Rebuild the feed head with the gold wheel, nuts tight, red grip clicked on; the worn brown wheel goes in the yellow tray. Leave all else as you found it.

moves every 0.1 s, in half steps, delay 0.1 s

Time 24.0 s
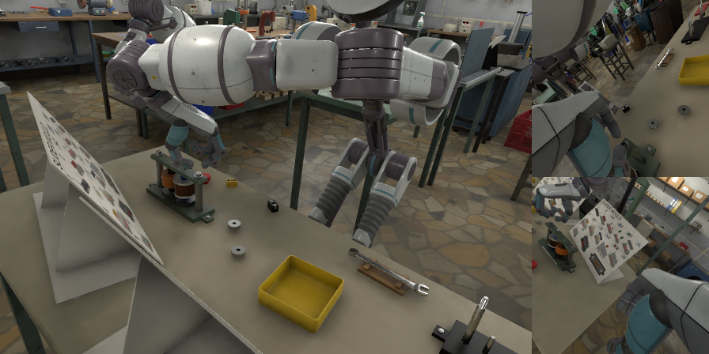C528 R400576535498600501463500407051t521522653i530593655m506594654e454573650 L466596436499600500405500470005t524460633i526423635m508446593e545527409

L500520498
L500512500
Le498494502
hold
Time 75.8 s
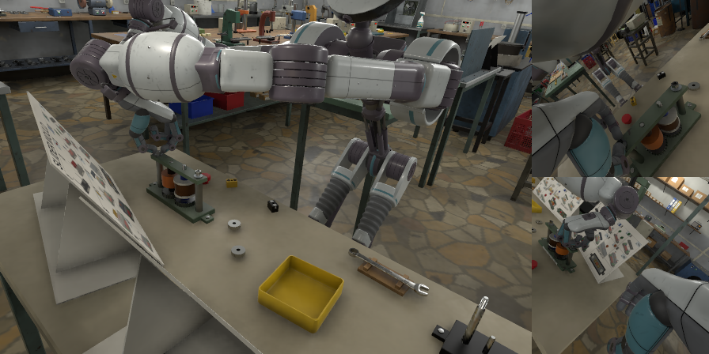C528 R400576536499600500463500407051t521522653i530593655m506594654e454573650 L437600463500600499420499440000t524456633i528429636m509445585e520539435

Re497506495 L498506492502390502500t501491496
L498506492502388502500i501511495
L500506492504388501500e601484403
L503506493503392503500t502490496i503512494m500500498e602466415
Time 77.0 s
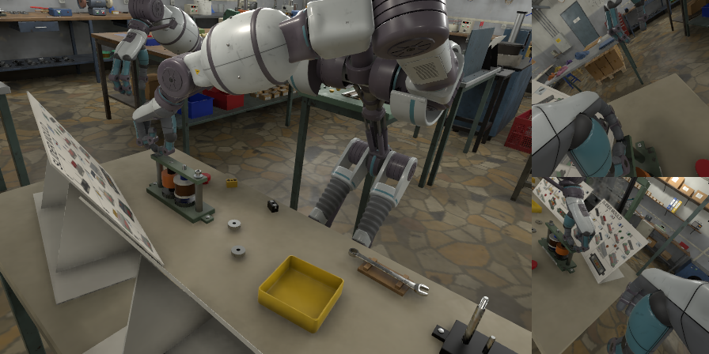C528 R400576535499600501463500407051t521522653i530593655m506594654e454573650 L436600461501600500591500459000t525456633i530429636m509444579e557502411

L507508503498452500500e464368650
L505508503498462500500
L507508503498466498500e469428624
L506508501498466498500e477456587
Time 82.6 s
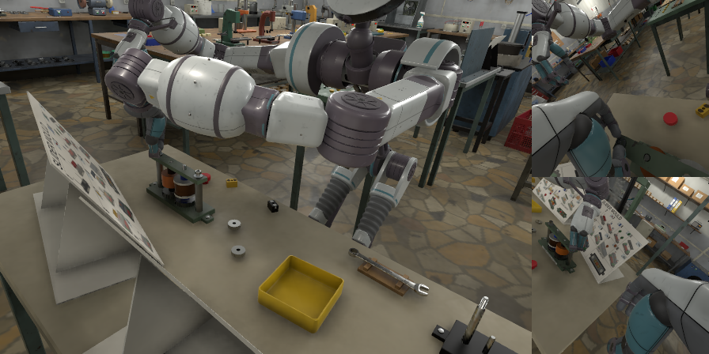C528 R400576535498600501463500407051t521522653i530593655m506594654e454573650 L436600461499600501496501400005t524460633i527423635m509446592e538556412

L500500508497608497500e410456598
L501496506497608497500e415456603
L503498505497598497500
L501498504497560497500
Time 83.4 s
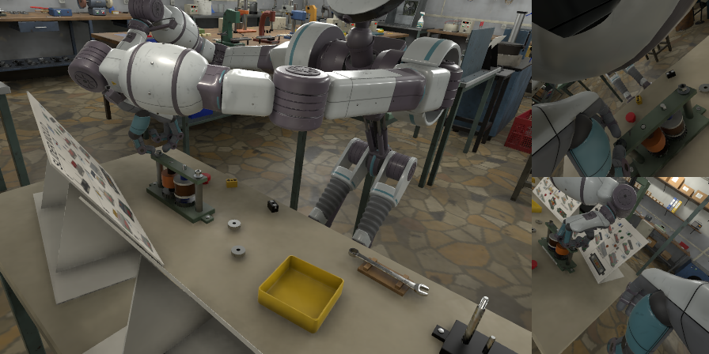C528 R400576535498600501463500407051t521522653i530593655m506594654e454573650 L437600462500600501422501438005t524460633i527423635m509446592e520549433

Lt500499500i499502500
Lt500496500i500505500e500488500
hold
Lt500496500i500505500
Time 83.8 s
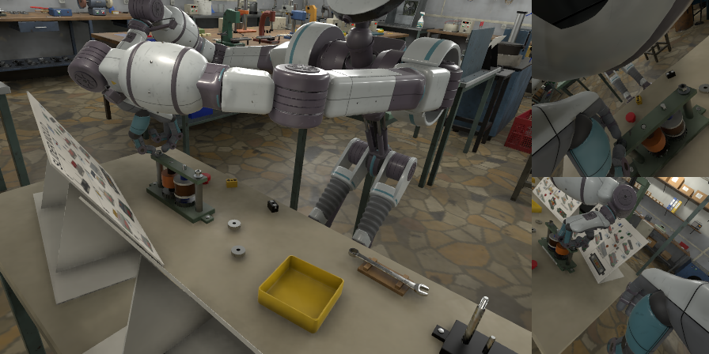C528 R400576535499600501463500407051t521522653i530593655m506594654e454573650 L437600463501600501422501438000t524457633i527427635m509446592e520548433

Lt500497500i500501500
Lt501500499i501502498
Lt501499499i501503498m500500498
Lt501498499i501505498m500500497e502490500
Lt500497499m500500497
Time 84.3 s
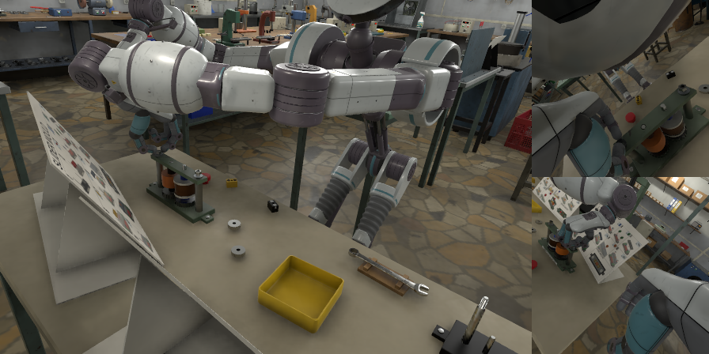C528 R400576535499600501463500407051t521522653i530593655m506594654e454573650 L437600463500600501422501438000t524457633i527428635m509446591e520547433

L500500500498500500500t500496499i500505498m500500497
L500502498500492500500i501506497m500500497e503492495
L498504498500456500500t501495498m500500497e525498466
L497506497500418500500t501494498i502507497
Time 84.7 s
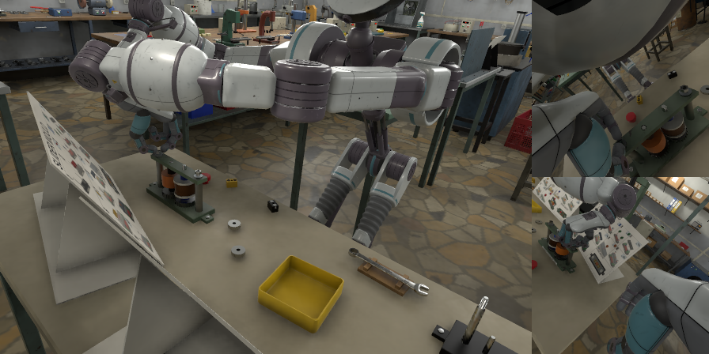C528 R400576535498600501463500407051t521522653i530593655m506594654e454573650 L437600463500600500425500433000t524456633i527428636m509446587e520546433

L499508494500398500500t501494497i501507497m500500498
L500508492502392502500
L503508493503390503500t501493497i501508496m500500498e600506397
L503508493503390503500e602488407
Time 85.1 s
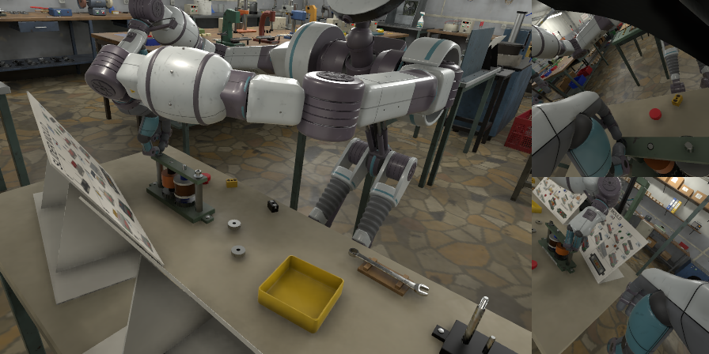C528 R400576535499600500463500407051t521522653i530593655m506594654e454573650 L436600462501600498500498400000t525456632i527428635m509446585e538547412

L503506495503396503500t501492497i502510495m500499498e592470426
L503506495503406503500
L505506497503416503500e567442460
L505506497503422503500t500491496i502512494m500500499
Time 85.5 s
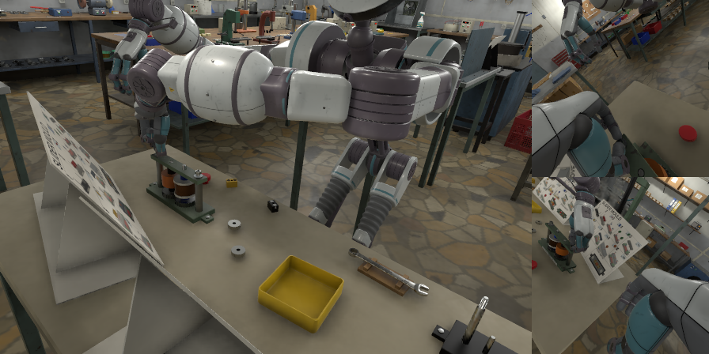C528 R400576535498600501463500407051t521522653i530593655m506594654e454573650 L436600461501600499565498424000t525456632i527428635m509445583e554537400

L506506499502430502500e536410496
L504506499502436502500t501490496m500500498
L504508499500440502500t501489496i503513494
L504508499500442502500i503514493m500500498e502402534
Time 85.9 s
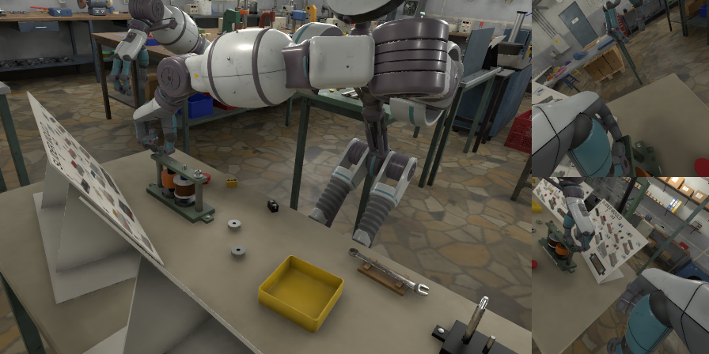C528 R400576535499600501463500407051t521522653i530593655m506594654e454573650 L437600461501600500591499458000t525456632i527428636m509445581e559523401

L504508501500444500500e496420536
L504508501498444500500t501488495i502515492m500500498e490468521
L505510503498438500500e487522499
L505508503500428500500e477556491
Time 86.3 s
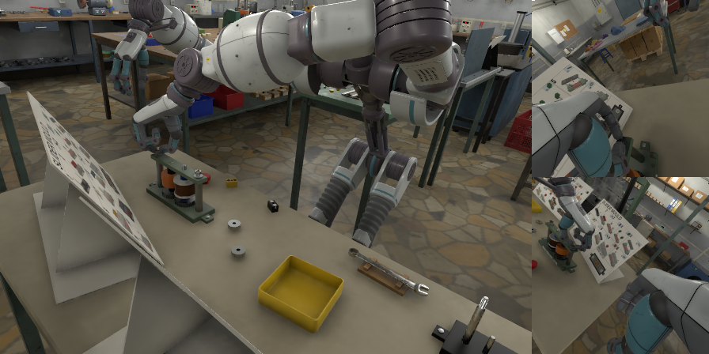C528 R400576535499600501463500407051t521522653i530593655m506594654e454573650 L437600461501600500600499505000t525455632i529428636m509445579e558510406

L503508503500418500500e461536511
L503508503498408500500e444498541
L501508506496398499500e427480566
L501508506498392498500e416482581
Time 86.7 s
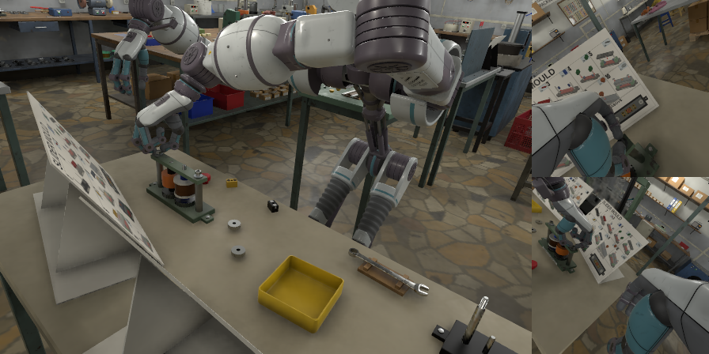C528 R400576535498600501463500407051t521522653i530593655m506594654e454573650 L438600461500600501575499566000t525455633i529428636m509445579e548512412

L499508506498388498500e413494585
L497508505498390498500e413548567
L497508505498394498500e419616539
L497508505497394497500e423626542
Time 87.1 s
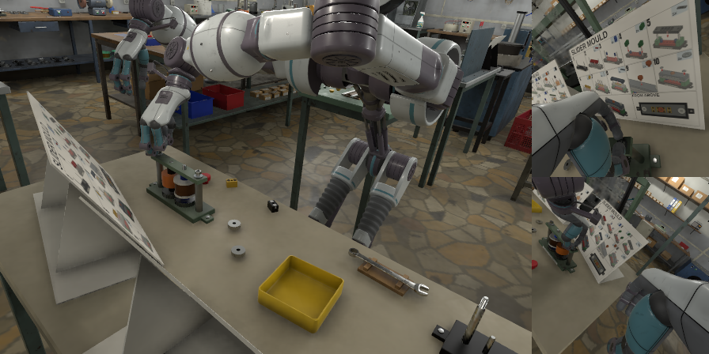C528 R400576536498600501463500407051t521522653i530593655m506594654e454573650 L439600462499600501506499600000t524455633i529428636m509445579e532522424

L497508505499392496500e432576561
L497510505499388496500e440510579
L497510503497390497500e450472585
L497508503497416497500e466472567
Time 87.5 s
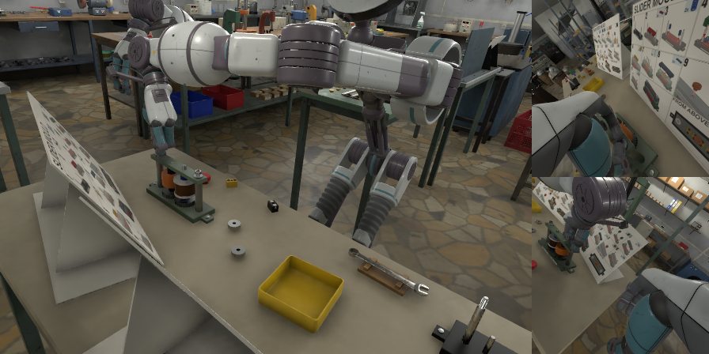C528 R400576535498600501463500407051t521522653i530593655m506594654e454572650 L438600462499600501439499580000t525456633i529429636m509445579e522530433

L496508501500448498500e481482541
L498510502502466498500e488454548
L500510500500470498500e490420572
L498510500500470498500e488420585
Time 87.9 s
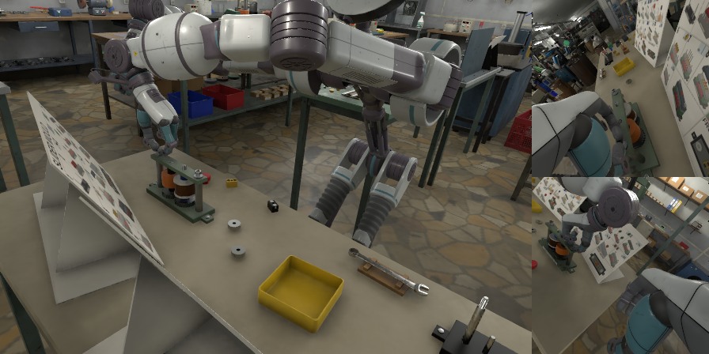C528 R400576535498600501463500407051t521522653i530593655m506594654e454573650 L438600463500600501413500548000t525456632i529429636m509445579e517516449

L498510498500474500500e488444574
L498508498500484500500e493474543
Le495496515
L500510498
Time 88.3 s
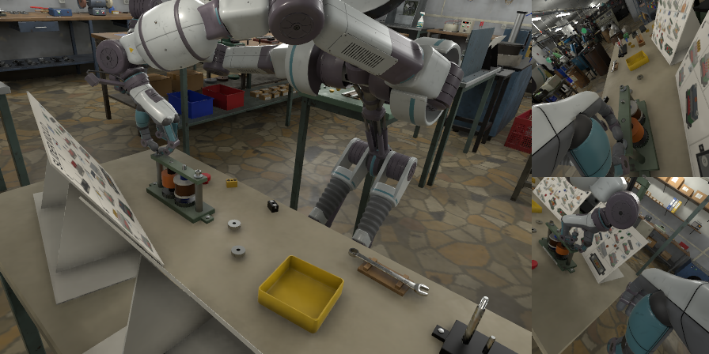C528 R400576535498600501463500407051t521522653i530593655m506594654e454573650 L438599463500600500407500537000t524456633i529429636m509445579e515509459

hold
L500508498t501491496i500510495
L500506498t500497499i500503499
L500504498502510500500t500501500i501500500e502502491
L502504498502548500500i501499500e513506460
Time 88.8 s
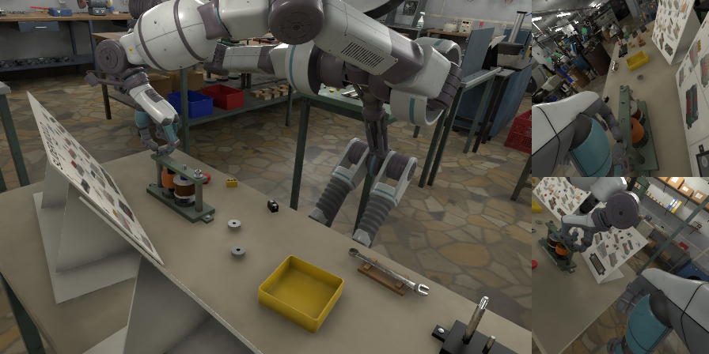C528 R400576535498600501463500407051t521522653i530593655m506594654e454573650 L438599463500600500407500537000t524456633i528429636m509445579e516509459

L503504497500588500500t500502500e527516422
L503504497500606500500i499498500e538532397
L502502500500610502500t500503500i500496500e544550385
L500500500500610502500t500503500e551570380
